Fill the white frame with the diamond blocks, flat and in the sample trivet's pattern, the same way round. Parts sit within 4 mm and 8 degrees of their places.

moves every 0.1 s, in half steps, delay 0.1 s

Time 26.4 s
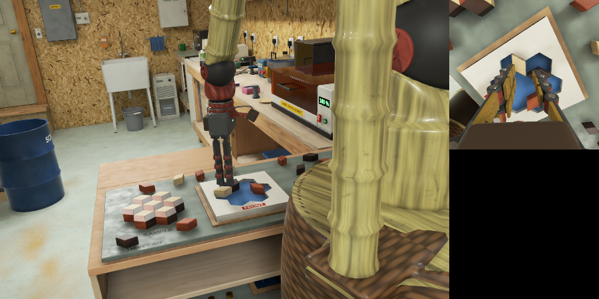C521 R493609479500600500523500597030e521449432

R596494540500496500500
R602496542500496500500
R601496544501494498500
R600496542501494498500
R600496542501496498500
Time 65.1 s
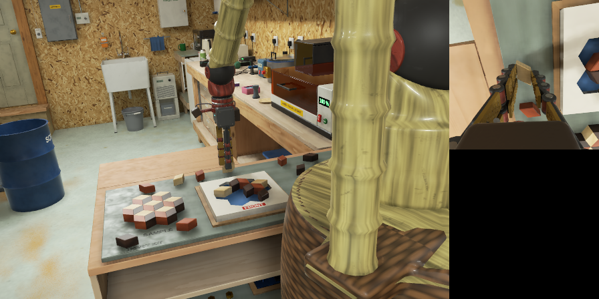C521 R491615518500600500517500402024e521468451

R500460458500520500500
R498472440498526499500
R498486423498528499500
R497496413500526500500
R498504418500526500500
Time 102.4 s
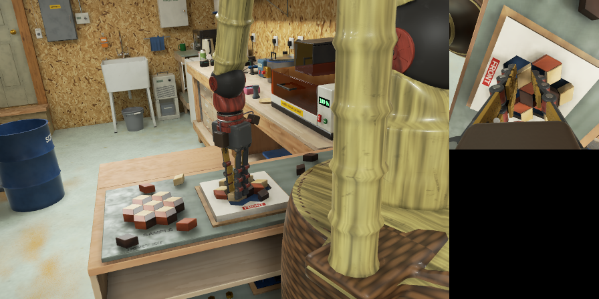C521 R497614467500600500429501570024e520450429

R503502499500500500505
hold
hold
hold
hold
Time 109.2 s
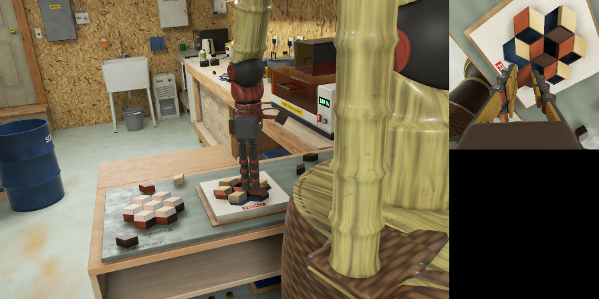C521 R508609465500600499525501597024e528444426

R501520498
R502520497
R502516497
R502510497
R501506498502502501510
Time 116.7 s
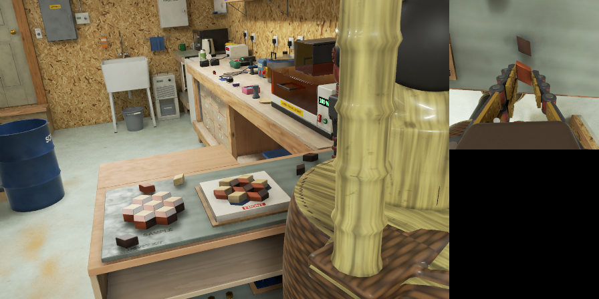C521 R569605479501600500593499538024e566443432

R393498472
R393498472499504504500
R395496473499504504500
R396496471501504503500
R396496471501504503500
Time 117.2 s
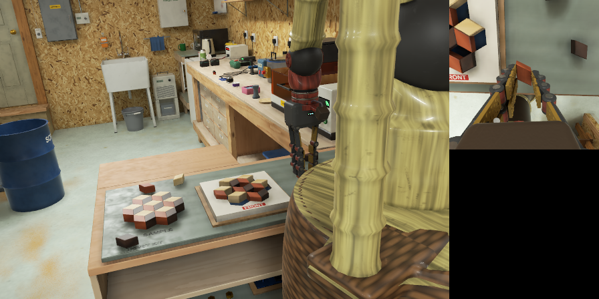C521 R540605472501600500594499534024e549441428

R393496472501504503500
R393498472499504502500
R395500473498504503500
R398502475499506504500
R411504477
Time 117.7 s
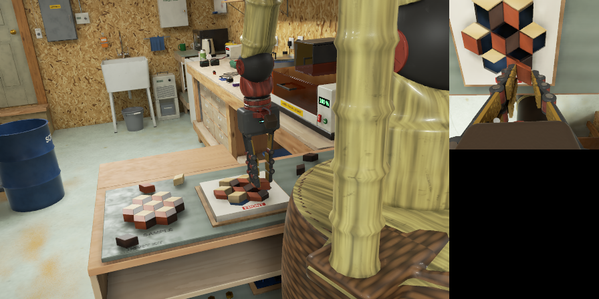C521 R511606464501600500595499530024e532441424

R429506480501504503500
R450504487
R470502494499502502500
R490500498
R500498500
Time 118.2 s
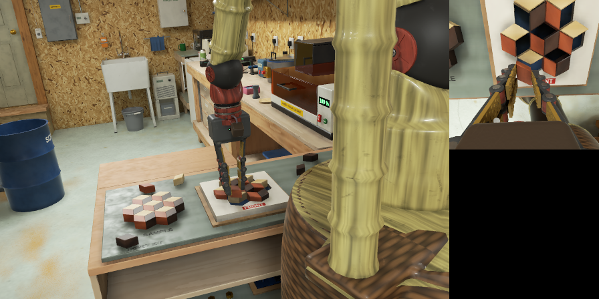C521 R496607460501600500596499527024e522444422

hold
hold
hold
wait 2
R504498501
hold
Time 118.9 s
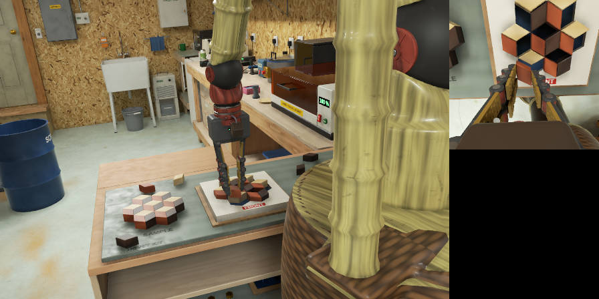C521 R496607461501600500596500527024e521444422

hold
R503496499
hold
R503500499
R503506499499502502500
R503514499
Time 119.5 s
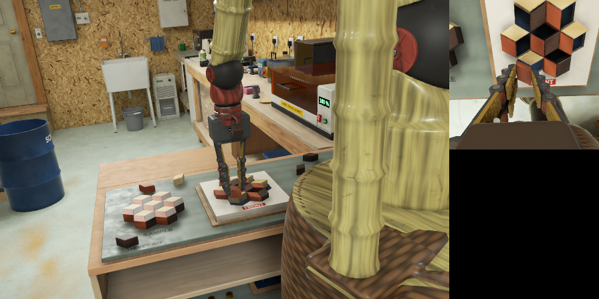C521 R496608461500600500596500527024e522444422

R502520501502500501500
R503520499
R501518498
R501514498
R504508498
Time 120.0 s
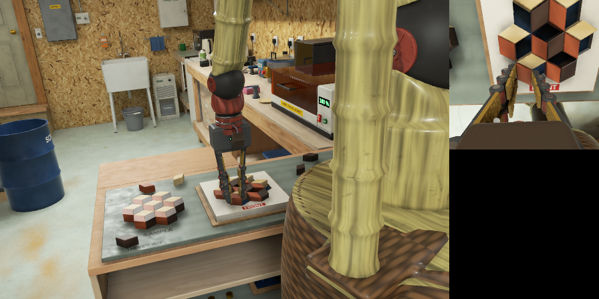C521 R496614461500600500596500527024e520448425

R503502499500500500510
R503498499500500500505
hold
hold
hold
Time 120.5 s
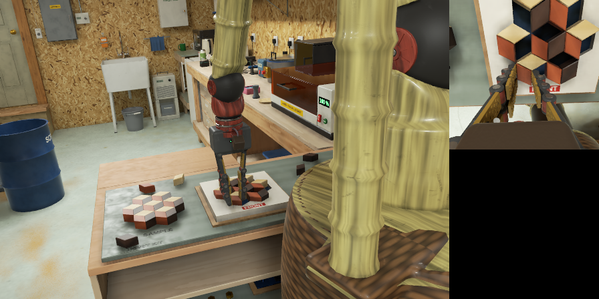C521 R496615461500600500596500527026e519449426

hold
hold
hold
R503482499
R501468498
R492466494500492500500
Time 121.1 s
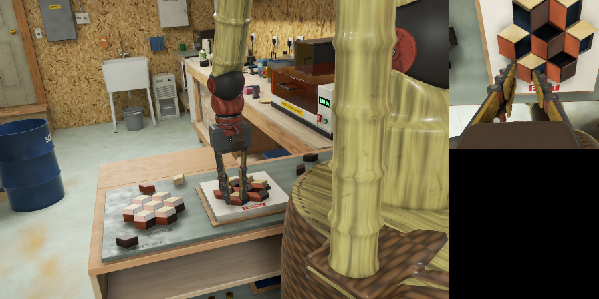C521 R496613461500600500596500527030e520448425

R480476486500484500508
R459482479500478500500
R440486471500474500500
R421492460499472502500
R411494453499472502500
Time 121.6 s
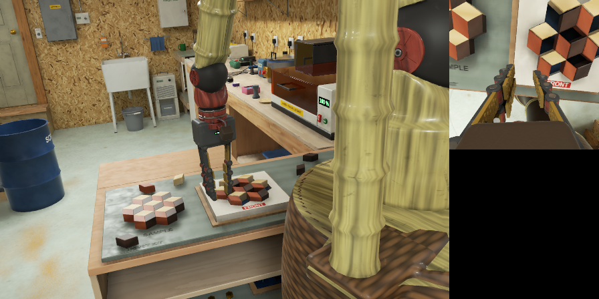C521 R485608456500600500590500544033e516445419

R406496449500472500500
R405496451499472502500
R405496451499472502500
R404496453499472502500
R405502451499472502500
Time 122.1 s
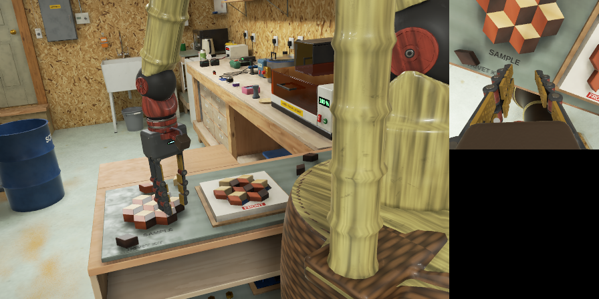C521 R458607442501600501575499566038e502447410

R408506453498472503500
R419512459498472503500
R436514465499472502500
R457512478501478503500
R476506488501484503500
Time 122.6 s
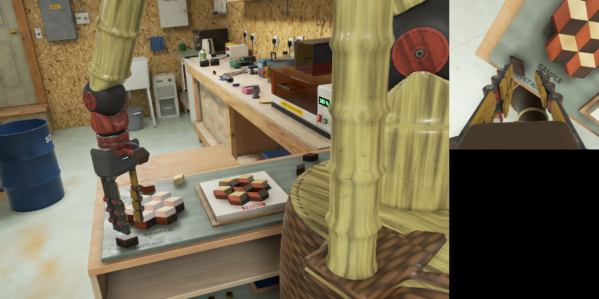C521 R436611431501600500555499584038e489453404

R492500494
hold
R503496499499500502500
hold
hold
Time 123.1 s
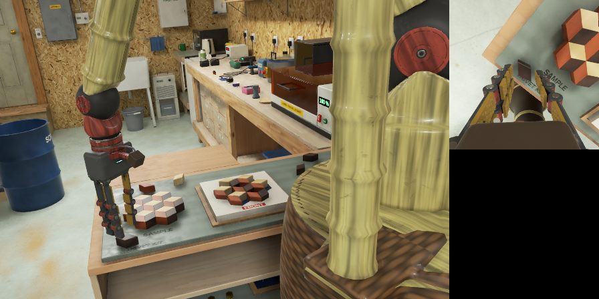C521 R434612430500600500550500586038e487455403

R504508501
R507520500
R506524499
R503518499500500500479
R504510498
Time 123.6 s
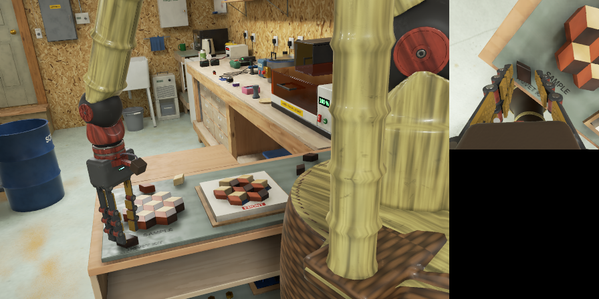C521 R434617430500600500551500586038e485458404

R504504498
hold
hold
hold
hold
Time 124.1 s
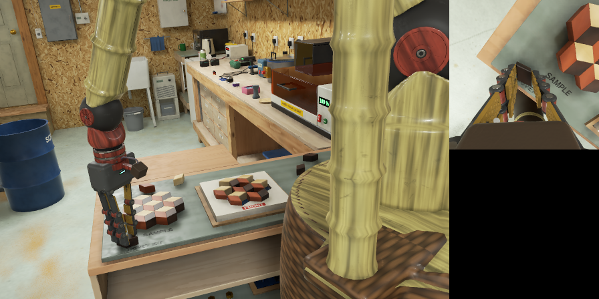C521 R434618430500600500551500586025e484459404

hold
hold
R503480499
R504462501
R513450506500492500500
R525450510500482500500
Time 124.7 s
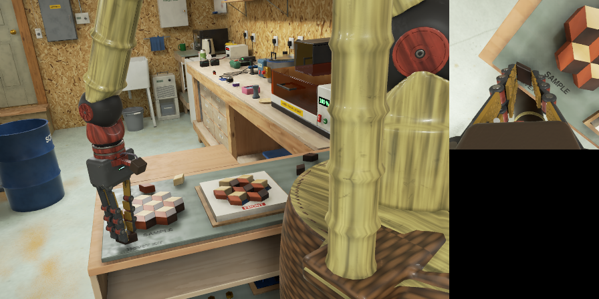C521 R434614430500600500551500586024e486456403

R538458522500474500500
R556472532500468500500
R574484541500466500500
R585490549501466498500
R589496550501466498500
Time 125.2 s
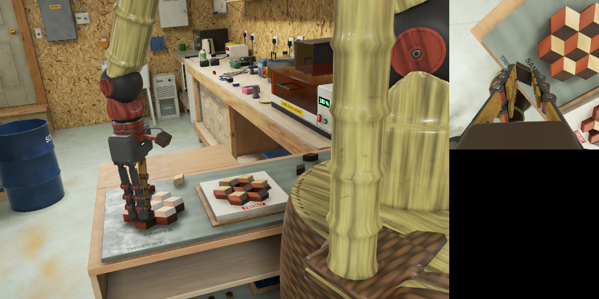C521 R446606437499600500527501596024e496448406

R591498548501466498500
R589496550501466498500
R591498548501466498500
R589498550501466498500
R589498550501466498500
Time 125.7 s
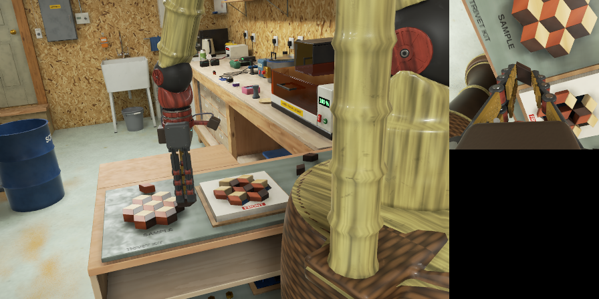C521 R470605451499600499495501600024e509445414

R589498550503466499500
R589498550503466499500
R589496550501466498500
R589498550502466497500
R589500550502466497500
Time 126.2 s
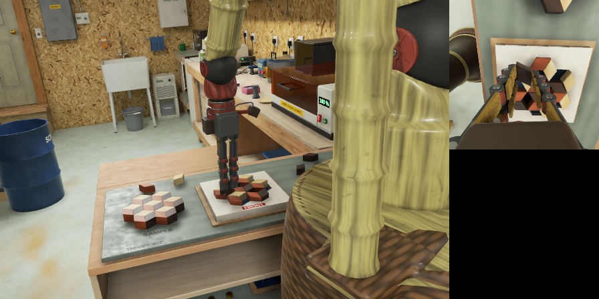C521 R491605464499600499466500594024e522444423

R588502549501466498500
R577506544501466498500
R563508536501466498500
R542504524501472498500
R525502513501482498500
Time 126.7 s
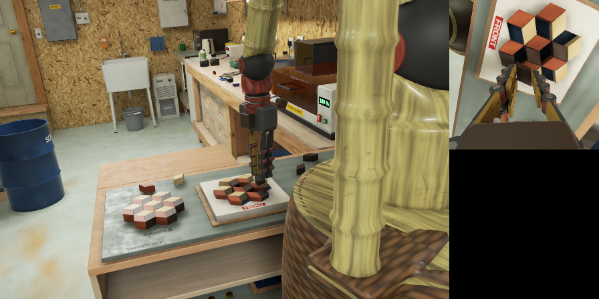C521 R515607478499600499435500576024e534445431

R512500504501490498500
hold
hold
hold
hold
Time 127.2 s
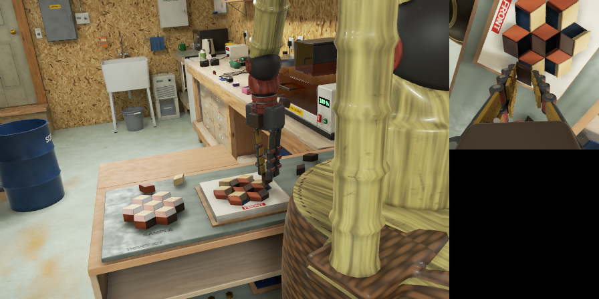C521 R518608480500600499429500570024e536446432

Re491494516
R499496497
hold
hold
hold
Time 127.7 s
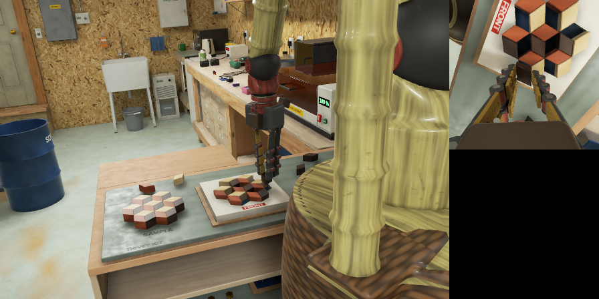C521 R518608479500600499429500570024e535446433

R501502498
R501510498
R498514499
R498514499
R499510497
R499510497
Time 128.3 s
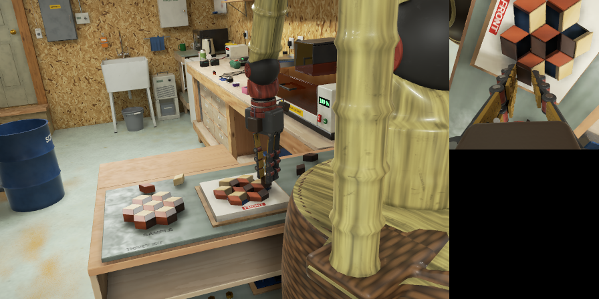C521 R518611480500600499429500570024e534448435

R501508498
R501504498
R501500498
hold
hold
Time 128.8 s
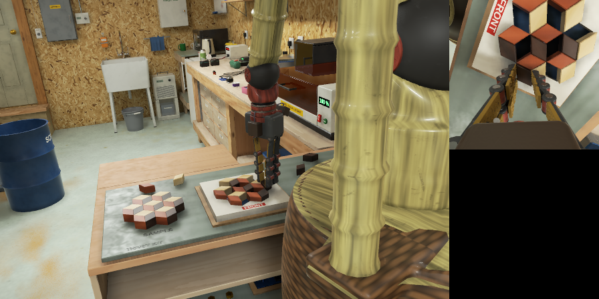C521 R518613479500600499429500570024e534450436

hold
R501496498502500501510
R501496498502500501505e492502511
R501498498500500500500e495504511
Re494506508
hold
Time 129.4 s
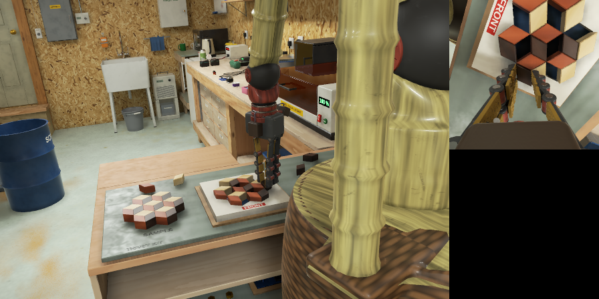C521 R518613480499600500429500570025e534449436

hold
hold
hold
R502488497
R503480499
R508476506500506500500
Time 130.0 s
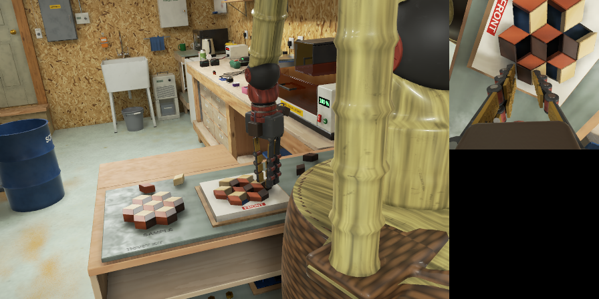C521 R518613479500600500429500570030e534449436

R517478514500512500508
R532484532500516500500
R546488546500518500500
R558492560500520500500
R567494571500520500500
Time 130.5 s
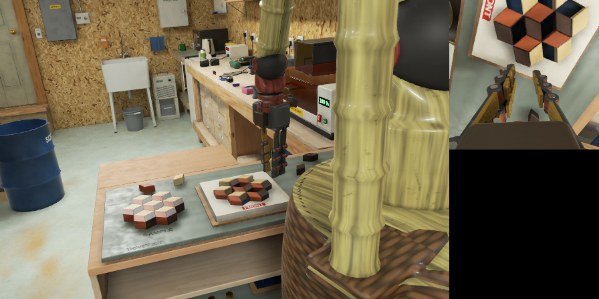C521 R524608486499600500437500578030e539447437

R572502572501520498500
R570506571501520498500
R560512561501522498500
R548514550501520498500
R532510532501516498500
